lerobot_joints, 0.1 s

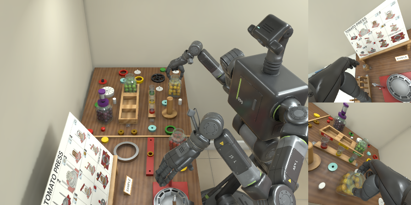R joints -27 20 76 124 51 -93 -11, 136 -579 130, 0 1 -100, 86 -51 -1, 45, tips 15 17 124, 24 76 125, 6 78 125, -9 41 58, -21 40 53. L joints 71 42 -40 109 54 -106 44, 492 224 345, 0 0 -100, -100 0 0, 96, tips 15 12 123, 21 -106 124, 4 -106 125, -13 -107 122, -28 -104 102. Torso joints 386. Base. Camera 793 828 1191, -27 -73 -63, -94 35 0
{"right_j1.pos": -27.4, "right_j2.pos": 20.4, "right_j3.pos": 76.1, "right_j4.pos": 124.4, "right_j5.pos": 51.0, "right_j6.pos": -93.0, "right_j7.pos": -11.3, "right_grip.pos": 47, "right_thumb_x.pos": 14.7, "right_thumb_y.pos": 16.7, "right_thumb_z.pos": 124.3, "right_index_x.pos": 23.6, "right_index_y.pos": 76.3, "right_index_z.pos": 125.0, "right_middle_x.pos": 6.4, "right_middle_y.pos": 77.8, "right_middle_z.pos": 125.3, "right_ring_x.pos": -9.5, "right_ring_y.pos": 40.9, "right_ring_z.pos": 58.1, "right_little_x.pos": -21.2, "right_little_y.pos": 40.3, "right_little_z.pos": 53.1, "left_j1.pos": 70.8, "left_j2.pos": 41.9, "left_j3.pos": -39.5, "left_j4.pos": 109.1, "left_j5.pos": 54.5, "left_j6.pos": -106.0, "left_j7.pos": 43.9, "left_grip.pos": 100, "left_thumb_x.pos": 15.1, "left_thumb_y.pos": 12.0, "left_thumb_z.pos": 123.1, "left_index_x.pos": 21.1, "left_index_y.pos": -105.7, "left_index_z.pos": 124.2, "left_middle_x.pos": 4.0, "left_middle_y.pos": -106.2, "left_middle_z.pos": 125.3, "left_ring_x.pos": -12.5, "left_ring_y.pos": -106.9, "left_ring_z.pos": 121.5, "left_little_x.pos": -28.1, "left_little_y.pos": -104.4, "left_little_z.pos": 102.2, "t1.pos": 385.7, "forward.pos": 0.0, "left.pos": 0.0, "turn_left.pos": 0.0}

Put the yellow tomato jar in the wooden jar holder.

{"right_j1.pos": -26.8, "right_j2.pos": 25.7, "right_j3.pos": 77.3, "right_j4.pos": 125.8, "right_j5.pos": 52.9, "right_j6.pos": -97.2, "right_j7.pos": -7.3, "right_grip.pos": 32, "right_thumb_x.pos": 18.8, "right_thumb_y.pos": 57.5, "right_thumb_z.pos": 110.0, "right_index_x.pos": 21.4, "right_index_y.pos": 54.9, "right_index_z.pos": 119.9, "right_middle_x.pos": 5.8, "right_middle_y.pos": 55.3, "right_middle_z.pos": 117.9, "right_ring_x.pos": -9.5, "right_ring_y.pos": 41.6, "right_ring_z.pos": 56.5, "right_little_x.pos": -21.1, "right_little_y.pos": 40.9, "right_little_z.pos": 52.1, "left_j1.pos": 70.8, "left_j2.pos": 41.9, "left_j3.pos": -39.5, "left_j4.pos": 109.1, "left_j5.pos": 54.5, "left_j6.pos": -105.9, "left_j7.pos": 43.9, "left_grip.pos": 100, "left_thumb_x.pos": 15.1, "left_thumb_y.pos": 12.0, "left_thumb_z.pos": 123.1, "left_index_x.pos": 21.1, "left_index_y.pos": -105.7, "left_index_z.pos": 124.2, "left_middle_x.pos": 4.0, "left_middle_y.pos": -106.2, "left_middle_z.pos": 125.3, "left_ring_x.pos": -12.5, "left_ring_y.pos": -106.9, "left_ring_z.pos": 121.5, "left_little_x.pos": -28.1, "left_little_y.pos": -104.4, "left_little_z.pos": 102.2, "t1.pos": 386.0, "forward.pos": -0.1, "left.pos": -0.1, "turn_left.pos": 0.0}
